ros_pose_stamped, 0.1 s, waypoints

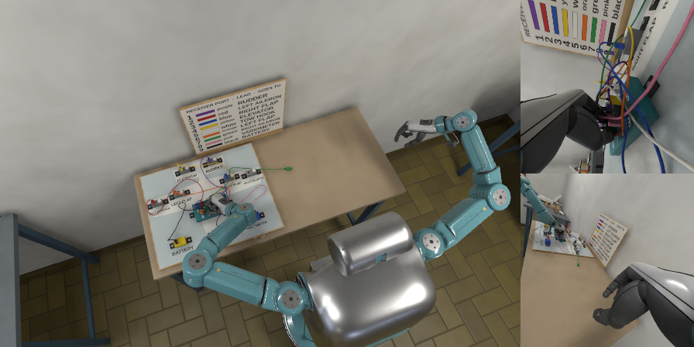R 474 -390 242, -4 31 -95, 75 64 18, 15, tips 15 26 124, 15 68 126, 7 44 74. L 535 409 48, 6 63 -77, -94 -22 -26, 0, tips 7 -39 122, 15 -61 126, 7 -45 63. Base. Camera 28 336 1356, 41 -13 -90, -33 -94 -2
right_pose: {position: {x: 0.4740, y: -0.3895, z: 0.2420}, orientation: {x: -0.403, y: -0.901, z: -0.135, w: 0.081}}
right_gripper: {position: 0.0146}
right_thumb: {thumb_x: 0.0153, thumb_y: 0.0262, thumb_z: 0.1242}
right_index: {index_x: 0.0155, index_y: 0.0678, index_z: 0.1256}
right_middle: {middle_x: 0.0065, middle_y: 0.0439, middle_z: 0.0742}
left_pose: {position: {x: 0.5354, y: 0.4090, z: 0.0479}, orientation: {x: -0.763, y: 0.550, z: 0.170, w: 0.294}}
left_gripper: {position: 0.0000}
left_thumb: {thumb_x: 0.0074, thumb_y: -0.0386, thumb_z: 0.1223}
left_index: {index_x: 0.0154, index_y: -0.0612, index_z: 0.1257}
left_middle: {middle_x: 0.0068, middle_y: -0.0451, middle_z: 0.0627}
base: {forward: 0.0000, left: 0.0000, turn_left: 0.000}

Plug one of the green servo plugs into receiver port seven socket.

right_pose: {position: {x: 0.4746, y: -0.3896, z: 0.2418}, orientation: {x: -0.408, y: -0.899, z: -0.134, w: 0.082}}
right_gripper: {position: 0.0150}
right_thumb: {thumb_x: 0.0153, thumb_y: 0.0254, thumb_z: 0.1248}
right_index: {index_x: 0.0154, index_y: 0.0680, index_z: 0.1256}
right_middle: {middle_x: 0.0065, middle_y: 0.0438, middle_z: 0.0742}
left_pose: {position: {x: 0.5335, y: 0.4097, z: 0.0439}, orientation: {x: -0.739, y: 0.586, z: 0.181, w: 0.280}}
left_thumb: {thumb_x: 0.0189, thumb_y: -0.0669, thumb_z: 0.1093}
left_index: {index_x: 0.0222, index_y: -0.0272, index_z: 0.1088}
left_middle: {middle_x: 0.0068, middle_y: -0.0452, middle_z: 0.0627}
base: {forward: 0.0000, left: -0.0004, turn_left: 0.000}
